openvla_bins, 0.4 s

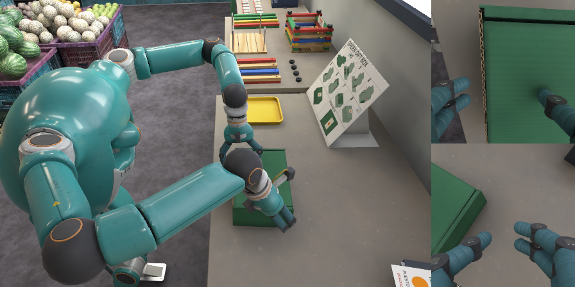R 148 170 750, 42 54 73, 50 53 -68, 26, tips 0 -22 145, 12 21 147, -12 21 147. L 84 64 1024, 12 86 50, 99 -5 -15, 80, tips 0 50 145, 12 -47 147, -12 -47 147. Base. Camera 790, -4 -78 -63

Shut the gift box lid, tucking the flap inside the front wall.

156 140 121 96 128 101 54 128 128 128 128 128 128 128 128 128 127 107 112 115 166 138 141 128 124 128 128 133 128 128 132 128 128 128 128
